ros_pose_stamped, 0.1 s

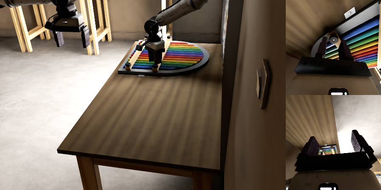R 442 74 298, 0 0 -100, 0 -100 0, 94. L 83 301 83, 0 0 -100, -69 -73 0, 35. Base. Camera 1387 594 669, -83 -23 -50, -24 97 -6
right_pose: {position: {x: 0.4425, y: 0.0735, z: 0.2977}, orientation: {x: -1.000, y: 0.000, z: 0.000, w: 0.000}}
right_gripper: {position: 0.0940}
left_pose: {position: {x: 0.0833, y: 0.3013, z: 0.0826}, orientation: {x: 0.929, y: -0.370, z: 0.000, w: 0.001}}
left_gripper: {position: 0.0351}
base: {forward: 0.0000, left: 0.0000, turn_left: 0.000}

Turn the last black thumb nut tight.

right_pose: {position: {x: 0.4426, y: 0.0737, z: 0.2978}, orientation: {x: -1.000, y: 0.000, z: 0.000, w: 0.000}}
left_pose: {position: {x: 0.1039, y: 0.3009, z: 0.1153}, orientation: {x: 0.937, y: -0.350, z: -0.003, w: -0.001}}
left_gripper: {position: 0.0383}
